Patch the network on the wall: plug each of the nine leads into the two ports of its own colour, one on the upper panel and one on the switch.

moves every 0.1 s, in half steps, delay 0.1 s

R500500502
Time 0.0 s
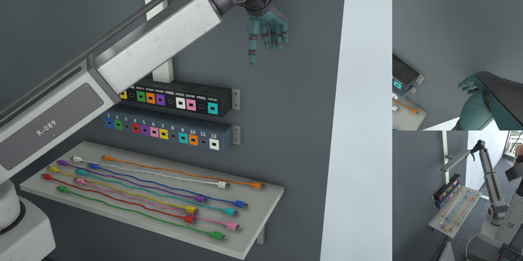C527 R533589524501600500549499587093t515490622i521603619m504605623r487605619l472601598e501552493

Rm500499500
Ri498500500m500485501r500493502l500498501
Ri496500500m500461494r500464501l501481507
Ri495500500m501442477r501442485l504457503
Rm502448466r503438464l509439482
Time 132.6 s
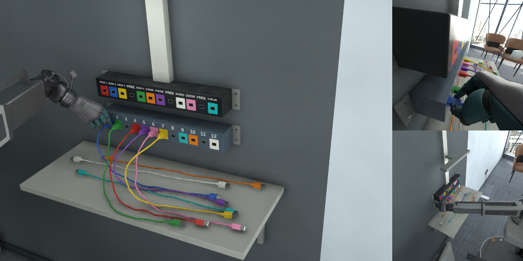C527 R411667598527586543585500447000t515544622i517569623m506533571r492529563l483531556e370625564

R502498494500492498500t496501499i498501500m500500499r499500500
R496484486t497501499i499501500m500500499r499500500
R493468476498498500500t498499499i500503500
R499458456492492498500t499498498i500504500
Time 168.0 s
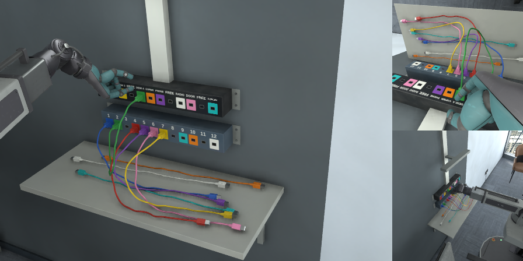C527 R442622571588506548490599504006t517530621i515570623m507533578r492529571l483531562e392595526

R555516456525526517500m499502507r500501503l500500504
R553528456525528517500t499499501m500501505r499501504l500501506
R554536454526528515500
R552540454524526515500l500501502
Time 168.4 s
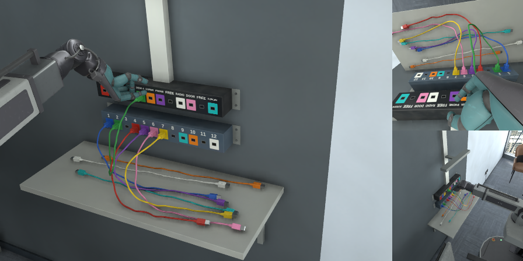C527 R453624562594511532480595525008t515528622i515568623m506536586r492531576l482531568e401595520

R552542454524526515500l500501501
R554544454526528515500l500501501
R554544454526528513500
R552544454526526513500
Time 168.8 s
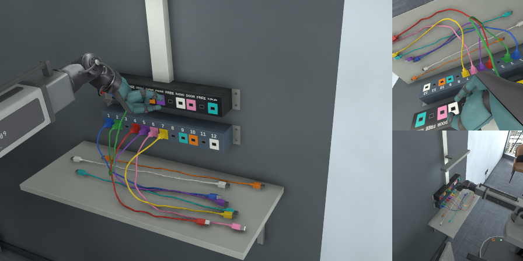C527 R464633551597517516477586546009t515528622i515568623m506536587r491532578l482532570e409602513

R551544456526526515500
R551542458525526517500
R551542458526526515500
R551542458528526515500
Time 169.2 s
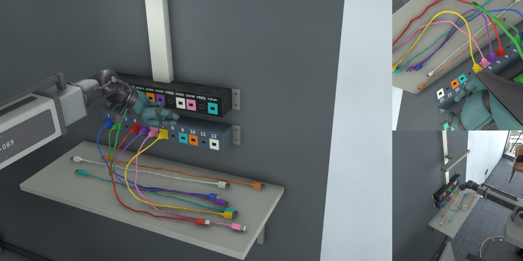C527 R475643541597526501480573565009t515528622i515568623m506536587r491532579l482532570e418608505

R549542460528526515500
R549544462528524515500
R549546462526524515500
R549548462526526515500
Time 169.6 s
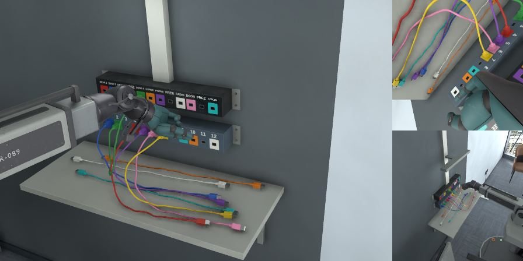C527 R485652532592537490486557581009t515528622i515568623m506536587r491532579l482532570e427615498

R545552461528526513500
R543554463528526511500
R541558463528526511500
R539558467528526513500
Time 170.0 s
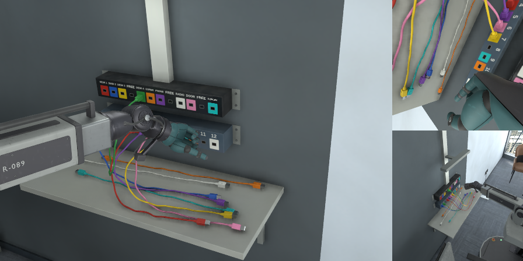C527 R494663524586548482498538592009t515528622i515568623m506536587r491532579l482532570e436623492

R539560469528526511500
R539564469528526511500
R535566471528524511500
R535566471528524511500
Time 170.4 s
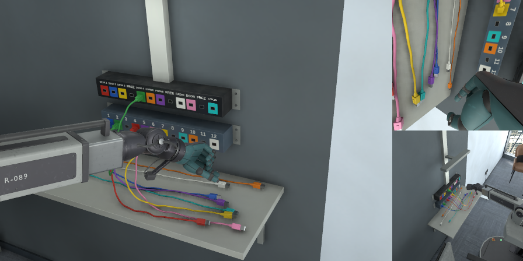C527 R502676517577559477514519597009t515528622i515568623m506536587r491532579l482532570e443634486

R533562475526522509500
R527550481520518507500
R516534487514512504500
R508518494506506502500
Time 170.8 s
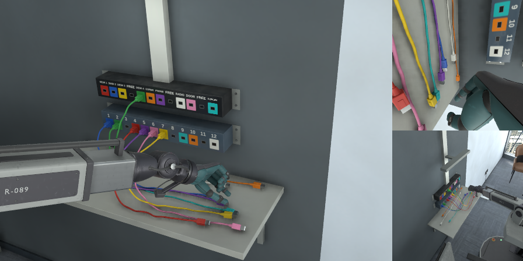C527 R508689511569568478528503596009t515528622i515568623m506536587r491532579l482532570e449645482

hold
hold
R500500500500500500500
R498502500
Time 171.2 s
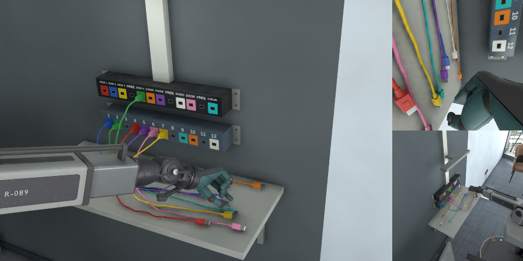C527 R509691510568570478531500595009t515528622i515568623m506536587r491532579l482532570e450647481

R492512498
R486522496
R488530496
R494530498
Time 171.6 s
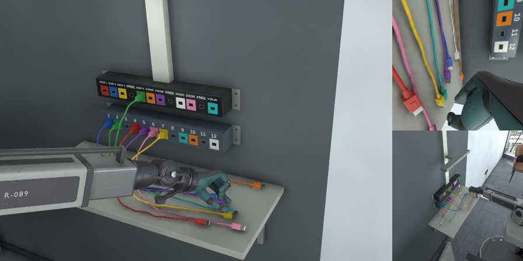C527 R508694510568570478531500595009t515528622i515568623m506536587r491532579l482532570e448649480

R498528500
R500520502
R502510502
R502504504
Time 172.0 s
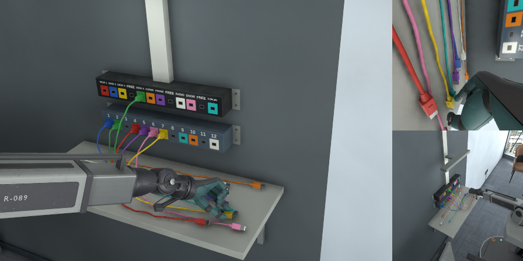C527 R507699509568570478531500595009t515528622i515568623m506536587r491532579l482532570e447653480

R508504510
R511504520
R515504525
R513500524i499503501
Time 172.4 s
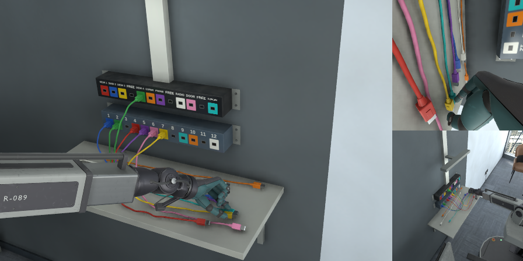C527 R508699511568570478531500595008t515528622i515565622m506536587r491532579l482532570e449654482

R510484512
R504466498i500502500
R498458486
R497464480i500499500
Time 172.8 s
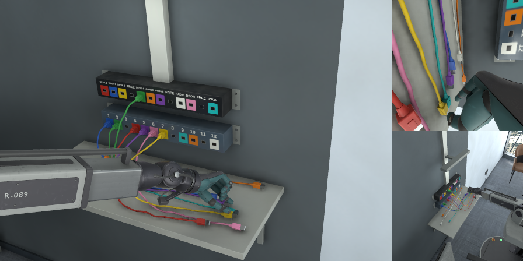C527 R510696514568570478531500595010t515528622i515569623m506536587r491532579l482532570e450651484

R498478486
hold
R502500500
hold
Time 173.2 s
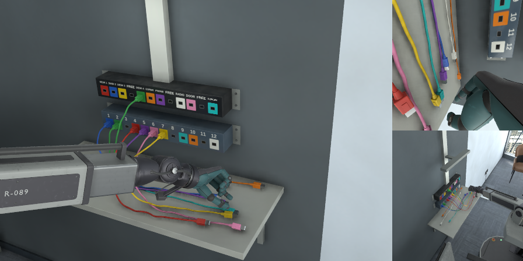C527 R509691511568570478531500595009t515528622i515568623m506536587r491532579l482532570e449646481

hold
R488504508492498500500t500503500i500497500
R474510513486498502500t500502500i500498500
R467520515480498505500t501511497i501489498m500500498r500499498l501500499
R468530513478496507500t500502500i500498500m500501500r500499499l500500501
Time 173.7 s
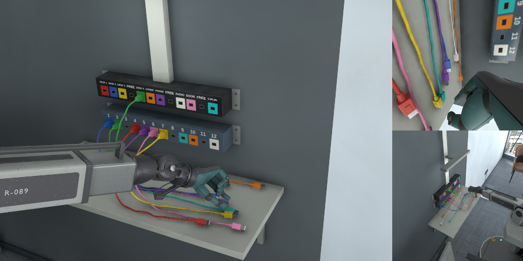C527 R507691512568569475530505595006t515529622i515566623m506536587r491532579l482532570e447646483

R478538507482498505500t500504499i500497500m499500500l500500501
R488538504t501512496i502488497m500499498r500499497l501500498
R496530502t500499500i500501500m500500501r500500499l501500501
R500522502t500496501
